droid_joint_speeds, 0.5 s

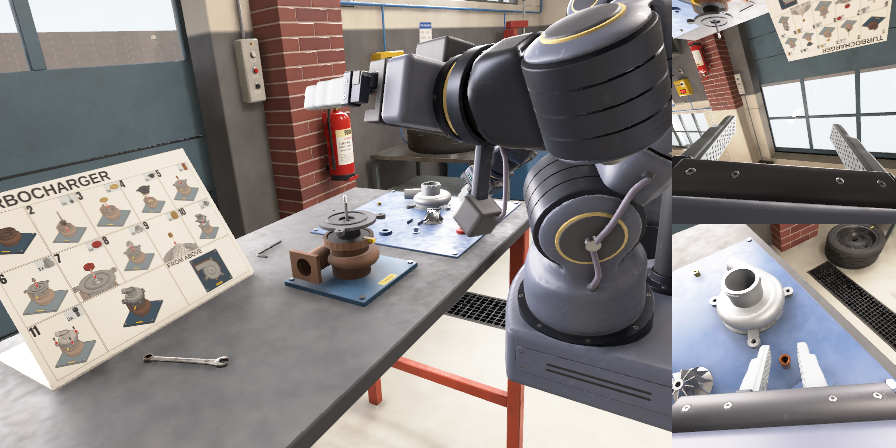R joints 47 31 33 137 36 -53 133, 433 -358 40, 64 -37 -67, -50 -87 0, 31. L joints 23 -40 -50 124 51 80 52, 212 385 352, 94 -34 -7, 35 90 27, 110. Torso joints 517. Base. Camera -55 775 394, 61 -73 -32, -78 -61 -10

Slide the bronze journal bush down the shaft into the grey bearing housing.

[0.00, 0.05, -0.01, 0.00, -0.04, -0.04, 0.02, 0.91, 0.00, 0.00, 0.00, 0.00, 0.00, 0.00, 0.00, 0.00, 0.000, 0.000, 0.000, 0.000]
